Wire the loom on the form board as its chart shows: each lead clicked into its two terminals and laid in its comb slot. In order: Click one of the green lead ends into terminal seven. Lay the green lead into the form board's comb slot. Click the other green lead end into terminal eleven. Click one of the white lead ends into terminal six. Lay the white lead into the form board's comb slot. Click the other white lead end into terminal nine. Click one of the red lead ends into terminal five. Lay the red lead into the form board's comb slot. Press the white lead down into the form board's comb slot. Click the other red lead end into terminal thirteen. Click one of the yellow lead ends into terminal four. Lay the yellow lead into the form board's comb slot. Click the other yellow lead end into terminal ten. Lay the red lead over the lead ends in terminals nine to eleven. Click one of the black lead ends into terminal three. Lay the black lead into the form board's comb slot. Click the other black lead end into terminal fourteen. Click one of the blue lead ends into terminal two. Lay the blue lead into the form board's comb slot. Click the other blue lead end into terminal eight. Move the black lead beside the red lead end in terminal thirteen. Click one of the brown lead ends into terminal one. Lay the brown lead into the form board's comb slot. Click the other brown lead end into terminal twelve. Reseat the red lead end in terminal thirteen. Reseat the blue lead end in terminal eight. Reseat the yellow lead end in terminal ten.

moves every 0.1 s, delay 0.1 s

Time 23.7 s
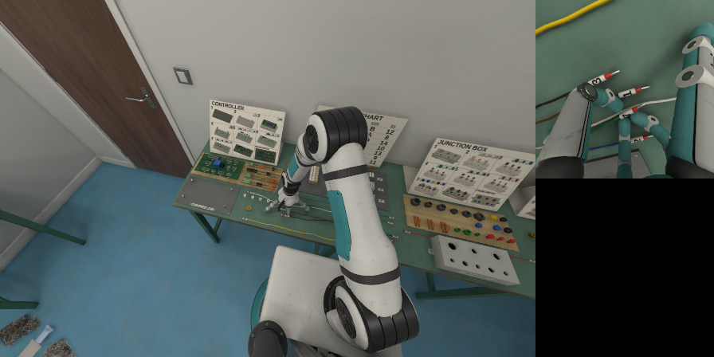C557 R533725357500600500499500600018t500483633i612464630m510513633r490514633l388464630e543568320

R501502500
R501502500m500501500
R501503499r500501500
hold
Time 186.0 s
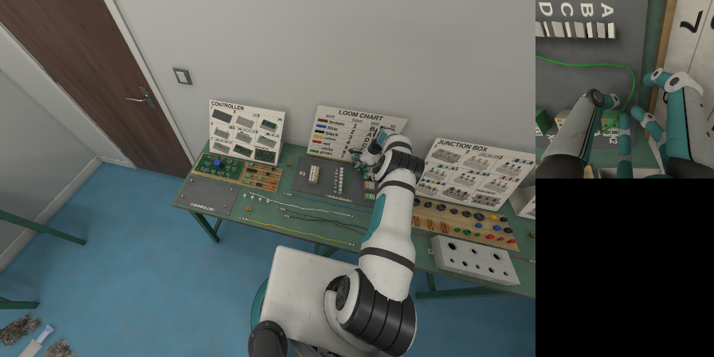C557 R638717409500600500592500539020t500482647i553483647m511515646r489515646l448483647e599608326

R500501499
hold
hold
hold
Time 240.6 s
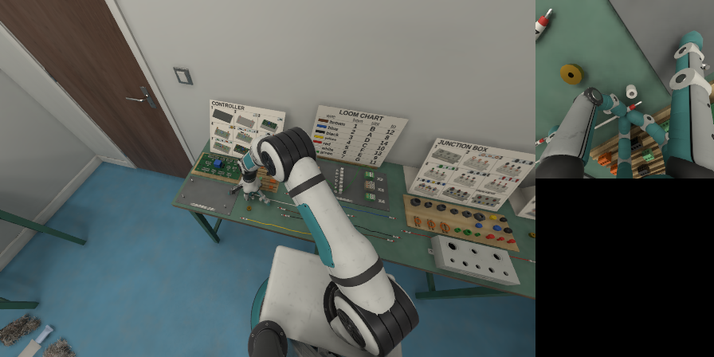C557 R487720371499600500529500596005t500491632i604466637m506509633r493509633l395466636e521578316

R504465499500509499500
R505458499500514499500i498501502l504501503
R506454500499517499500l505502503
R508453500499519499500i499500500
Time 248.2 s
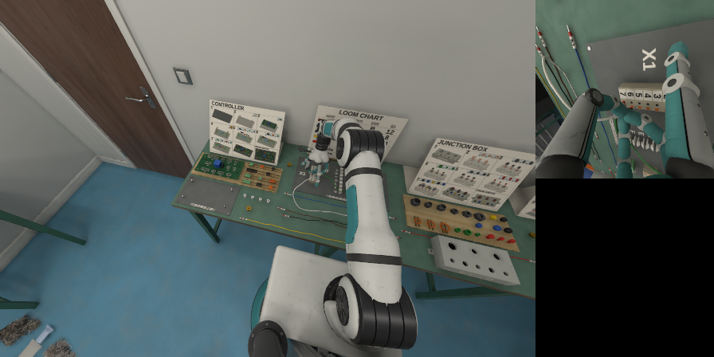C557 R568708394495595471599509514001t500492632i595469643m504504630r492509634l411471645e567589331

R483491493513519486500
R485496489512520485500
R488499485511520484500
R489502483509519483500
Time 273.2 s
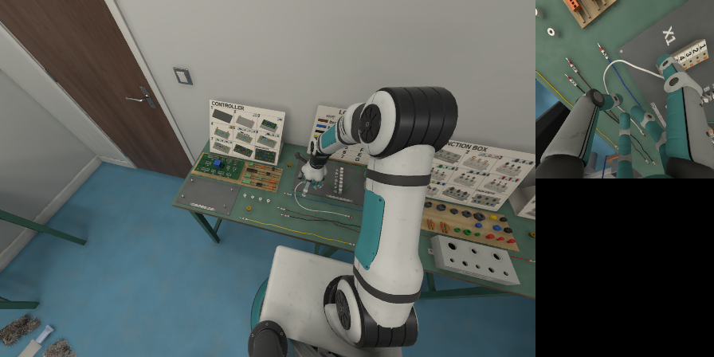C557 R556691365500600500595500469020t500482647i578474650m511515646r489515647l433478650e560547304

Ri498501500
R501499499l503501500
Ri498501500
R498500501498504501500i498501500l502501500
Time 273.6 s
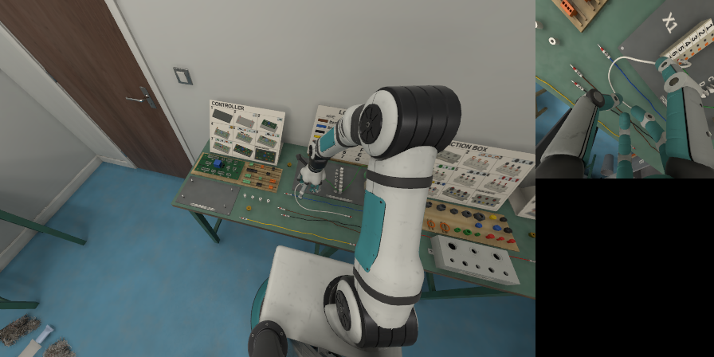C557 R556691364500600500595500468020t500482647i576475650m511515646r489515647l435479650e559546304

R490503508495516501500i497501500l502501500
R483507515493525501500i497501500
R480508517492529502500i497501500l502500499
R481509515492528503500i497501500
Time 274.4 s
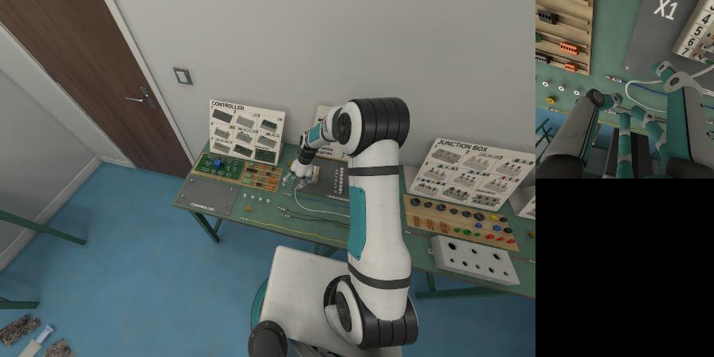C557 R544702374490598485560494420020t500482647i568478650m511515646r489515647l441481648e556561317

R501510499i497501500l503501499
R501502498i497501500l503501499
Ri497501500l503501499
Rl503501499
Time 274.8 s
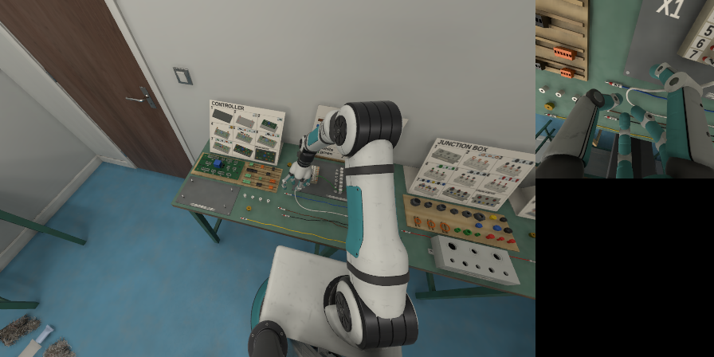C557 R544704374489598485560494420020t500482647i565479650m511515646r489515647l445482647e556563319

R501501499500499500500i498501500l503501499
R500508498500496500500i498501500
R500513498500495500500
R500513498i498500499
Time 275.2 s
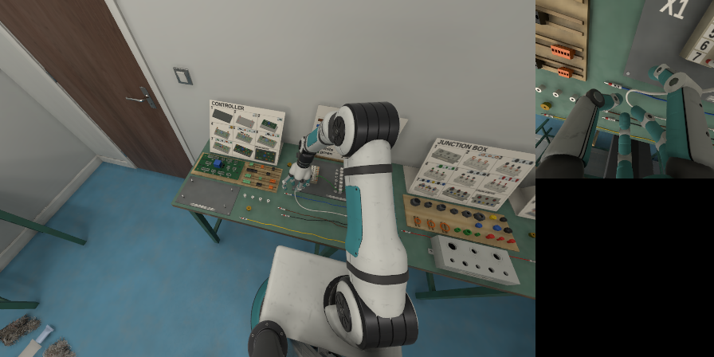C557 R544707374490598484564494423020t500482647i563480650m511515646r489515647l447483646e556565320

R500511498501499500500i498500499
R500509498i498500499
R501509498i497501499
R501509499
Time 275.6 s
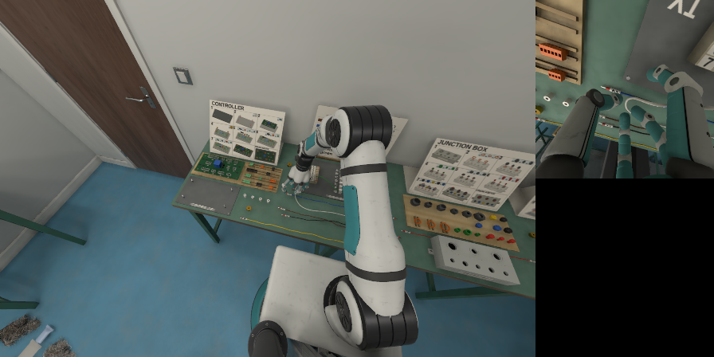C557 R544712373490598485564495424020t500482647i559480649m511515646r489515647l447483646e555568322

R501507499i497501499
R501504499i497501499
Ri497501499
Ri497501499
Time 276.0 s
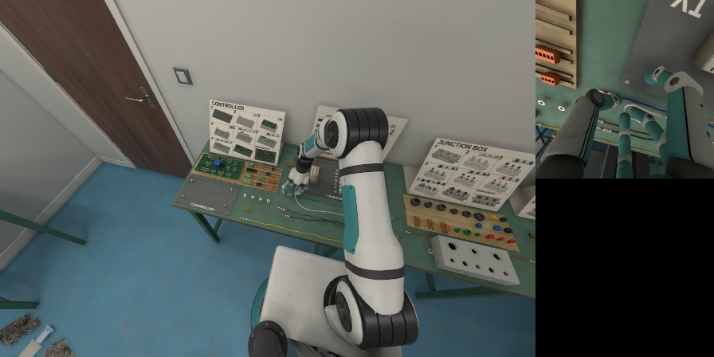C557 R544714373490598485564495424020t500482647i555482647m511515646r489515647l447483646e555570323

Ri497501499
Rt500505500m498497500
hold
Rt500505500
Rt500505500m498497500
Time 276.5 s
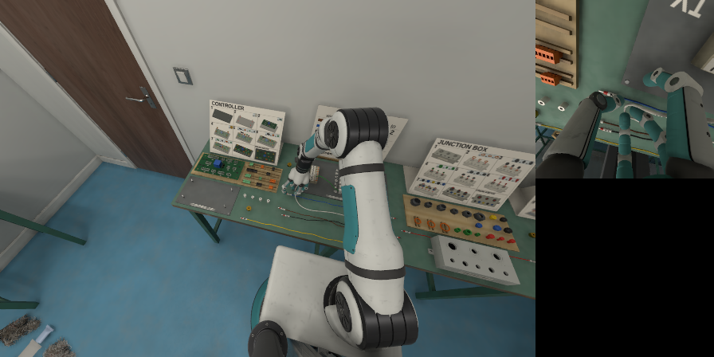C557 R544714373490598485564495424015t500487647i553483647m509512647r489515647l447483646e555570323

Rt500505500m498497500
Rm498497500
Rm498497500
Rm498497500
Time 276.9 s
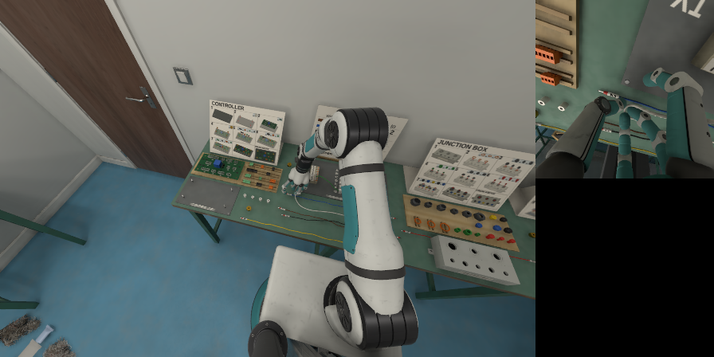C557 R544714373490598485564495424010t500491647i553483647m507509647r489515647l447483646e555570323

hold
hold
R500495499
R500491499
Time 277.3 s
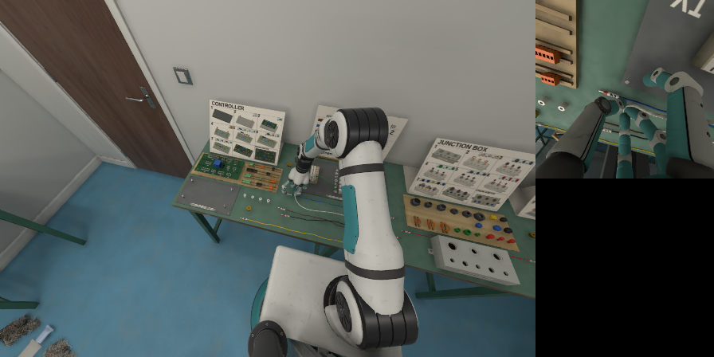C557 R543713373490598485564495424009t500491647i553483647m506508647r489515647l447483646e555569323

R502487497
R504484495501499500500
R506477491507493496500
R509473487513486493500
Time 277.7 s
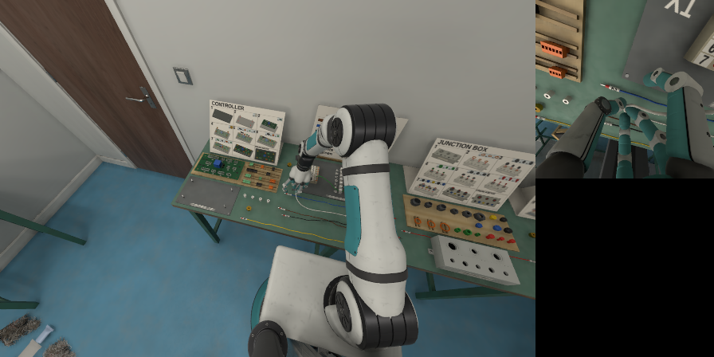C557 R545707371493599489567496426009t500491647i553483647m506508647r489515647l447483646e555562318

R515476483512482494500
R522483480506480497500
R526489480502480499500
R527492481500481500500
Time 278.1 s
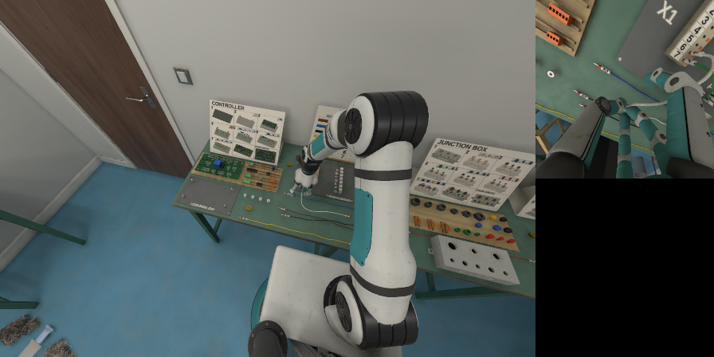C557 R555699364499600500587500451009t500491647i553483647m506508647r489515647l447483646e558551309

R529494482499481500500
R530494484500480500500
R532496489500479500500
R534497495500478500500
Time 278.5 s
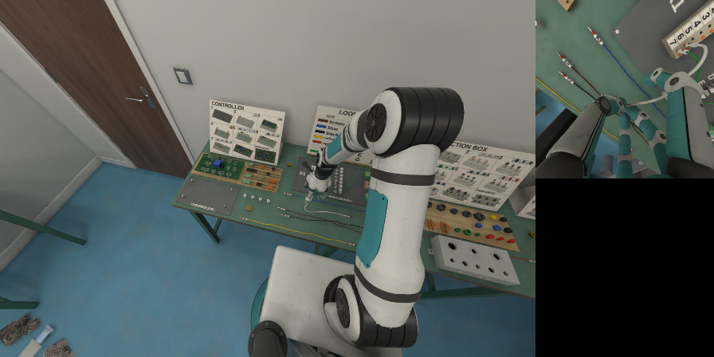C557 R566697359499600500597501476009t500491647i553483647m506508647r489515647l447483646e565548305

R535499500500479500500
R534499503500479500500
R534500504500479500500
R534500504500479499500
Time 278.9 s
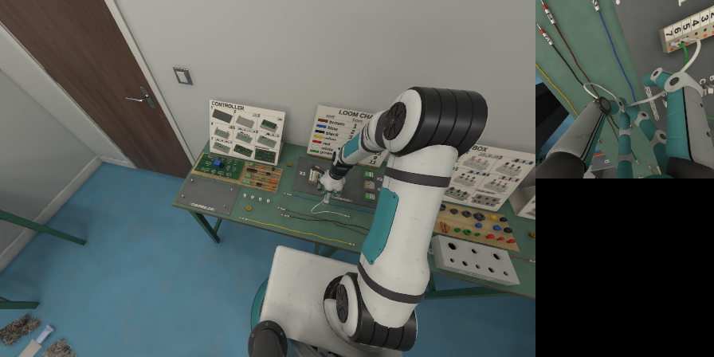C557 R582697360499600499599501511009t500491647i553483647m506508647r489515647l447483646e572549306

R533500507500479499500
R532500510500479500500
R530502515500479500500
R527503519501479500500
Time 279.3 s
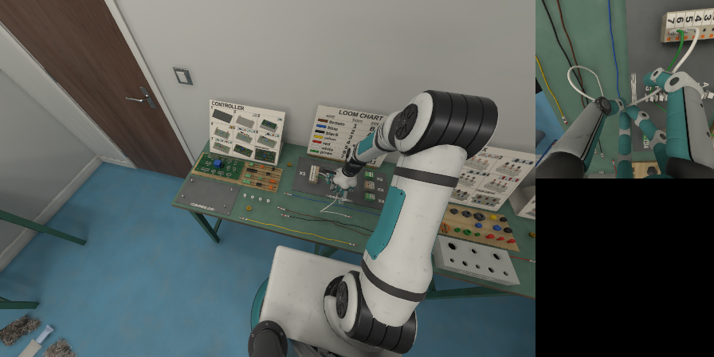C557 R594698365499600499593501538009t500491647i553483647m506508647r489515647l447483646e579552308

R525504522501479500500
R523504523500479500500
R523505523500480499500
R521507521501481500500
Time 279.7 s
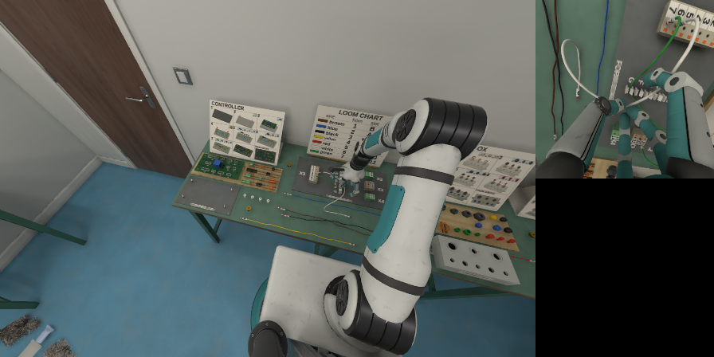C557 R605700377499600499574501567009t500491647i553483647m506508647r489515647l447483646e584560313

R516510517501485500500
R512512514501489500500
R508514511500493500500
R506516509500495500500
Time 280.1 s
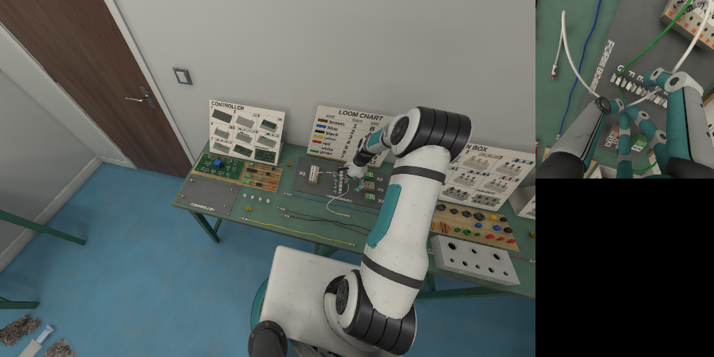C557 R610706383499600499563502578009t500491647i553483647m506508647r489515647l447483646e587567318

R505517508501495499500
R505515507501495499500
R503509503
hold
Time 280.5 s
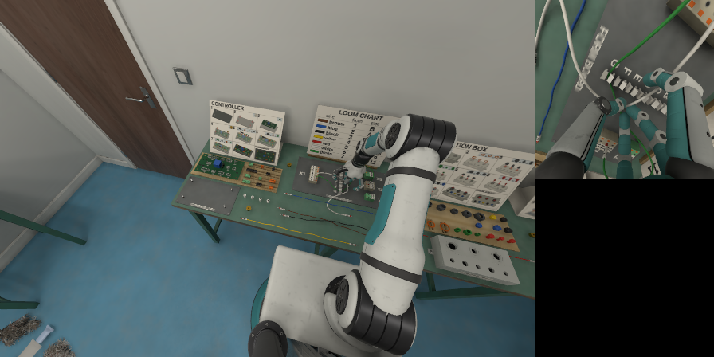C557 R611712385500600499559501581009t500491647i553483647m506508647r489515647l447483646e588574321

R500499499
hold
hold
hold
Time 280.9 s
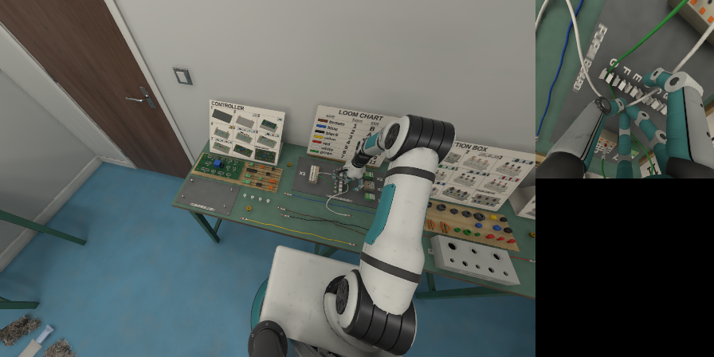C557 R611712386500600499559501581009t500491647i553483647m506508647r489515647l447483646e588574321

hold
hold
hold
hold
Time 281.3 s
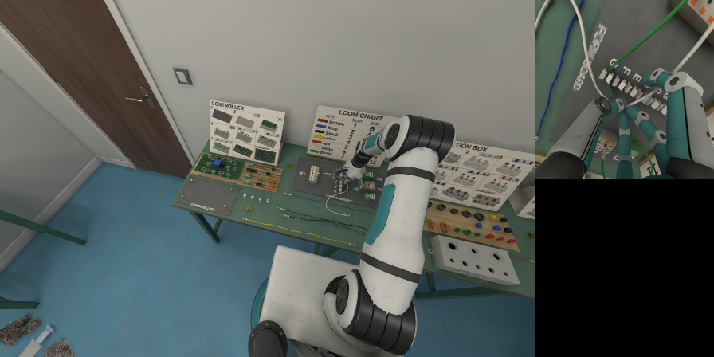C557 R611712386500600499559501581009t500491647i553483647m506508647r489515647l447483646e588574321

hold
hold
hold
hold
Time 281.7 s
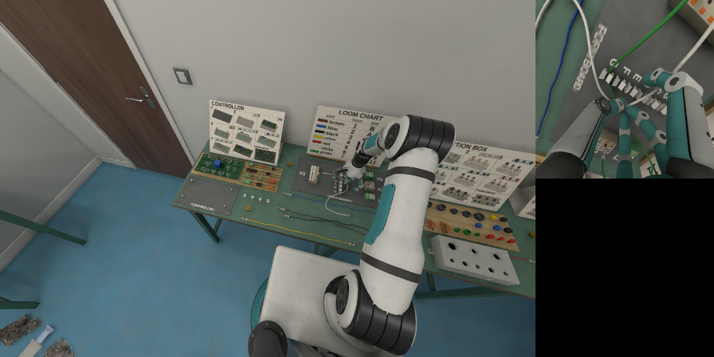C557 R611712386500600500559501581009t500491647i553483647m506508647r489515647l447483646e588574321

hold
hold
hold
hold
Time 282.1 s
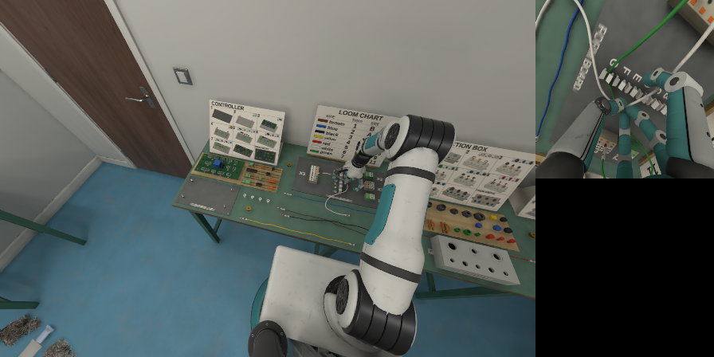C557 R611712386500600499559501581009t500491647i553483647m506508647r489515647l447483646e588574321

R501502497500495500500
R501504496500491500500
R501505495500489501500
R501504496500489501500
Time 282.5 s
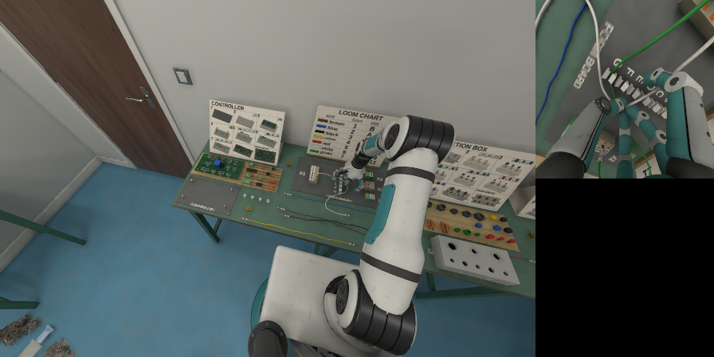C557 R611713384499600499550501587009t500491647i553483647m506508647r489515647l447483646e589574321

R502505496500491500500
R501506497500494500500
R500506498500497500500
R500506499
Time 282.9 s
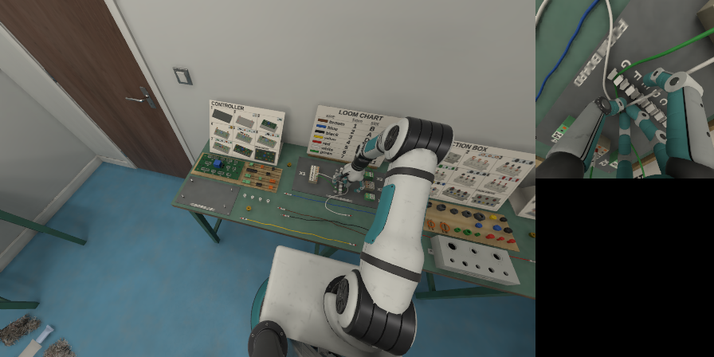C557 R612716384499600499541501591009t500491647i553483647m506508647r489515647l447483646e589576322

R500506499
R500506499
R500505499
R500505499
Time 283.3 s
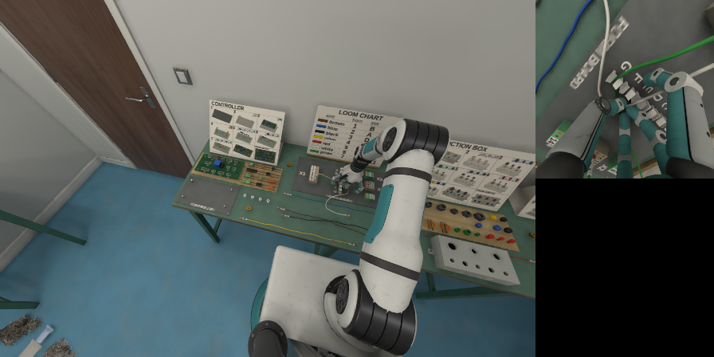C557 R612719384499600499541501591009t500491647i553483647m506508647r489515647l447483646e590578323

Rm498498499
Rm498497499
hold
hold
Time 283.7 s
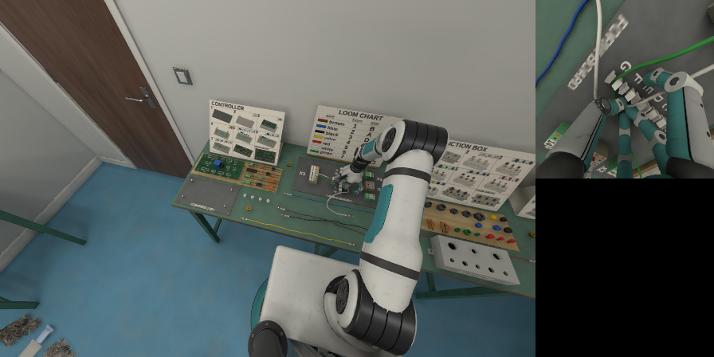C557 R612719384499600499541501591008t500491647i553483647m505507647r489515647l447483646e590578323

Rm498497498
R500501498
hold
hold
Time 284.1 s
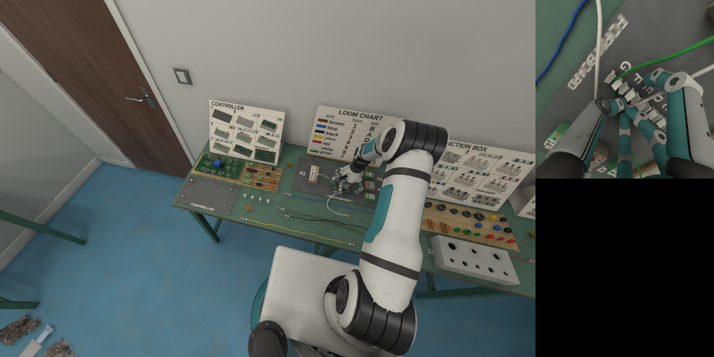C557 R612719384499600499541501591008t500491647i553483647m504507647r489515647l447483646e590578323

hold
hold
hold
hold
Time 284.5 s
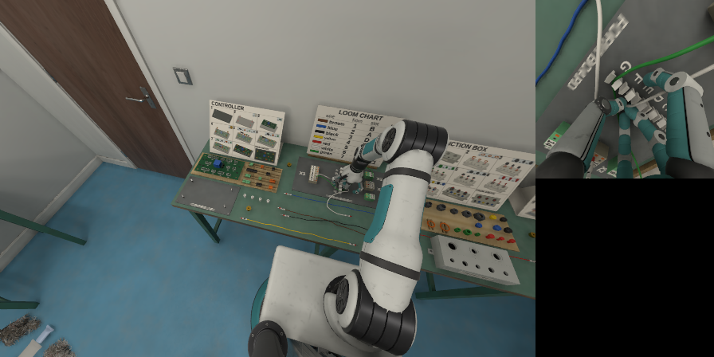C557 R612719384499600499541501591008t500491647i553483647m504507647r489515647l447483646e590578323

hold
hold
Rm498497498
hold
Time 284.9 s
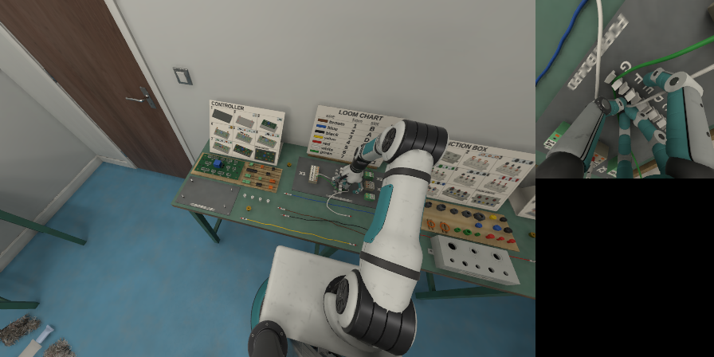C557 R612720384499600499541501591008t500491647i553483647m504507647r489515647l447483646e590578323

hold
hold
hold
hold
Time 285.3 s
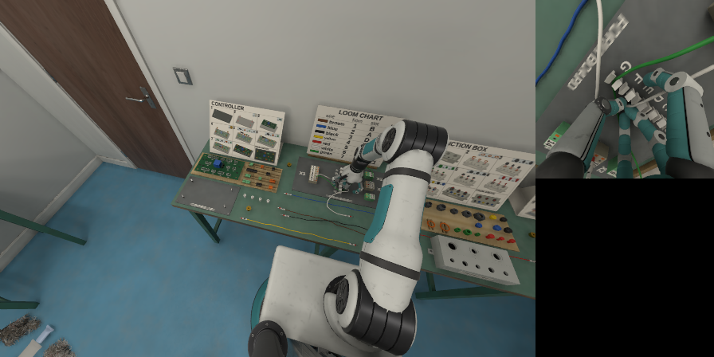C557 R612720384499600499541501591008t500491647i553483647m504507647r489515647l447483646e590578323

hold
Rt500496500m502503501
hold
Rt500496500
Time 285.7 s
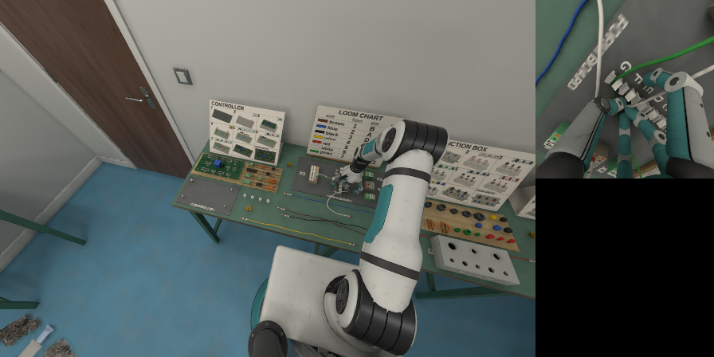C557 R612720384499600499541501591010t500488647i553483647m504508647r489515647l447483646e590578323

Rt500496500
Rm504502501
Rm505501501
hold
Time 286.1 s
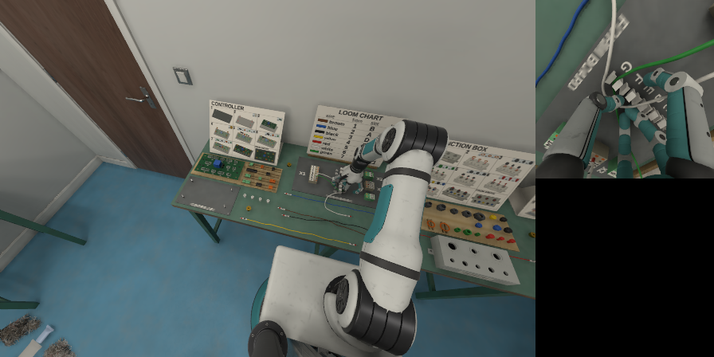C557 R612720384499600499541501591012t500485647i553483647m504508646r489515647l447483646e590578323

Rm506500501
Rm506500500
hold
Rm506500500
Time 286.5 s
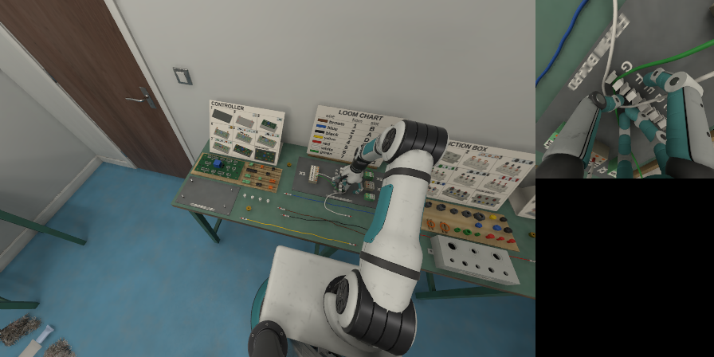C557 R612720384499600499541501591012t500484647i553483647m504507645r489515647l447483646e590579323

Rm507501502
Rm508503503
Rm508504504
hold
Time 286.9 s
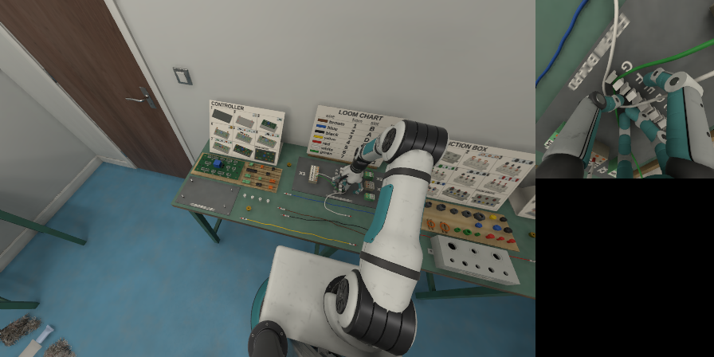C557 R612720384499600499541501591013t500484647i553483647m506508645r489515647l447483646e590578323

Rm508504504
R499498500
R499494500m507505504
R499490500m506504503
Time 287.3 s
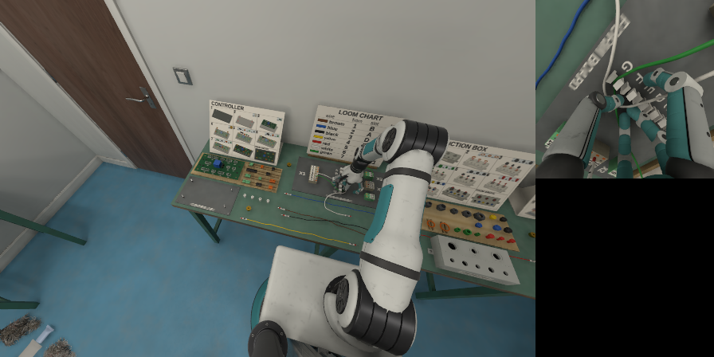C557 R612719384499600499541501591015t500484647i553483647m507510647r489515647l447483646e590578322

R499488500
R500485499m503502500
R500479498m501502500
R500472499m499501499
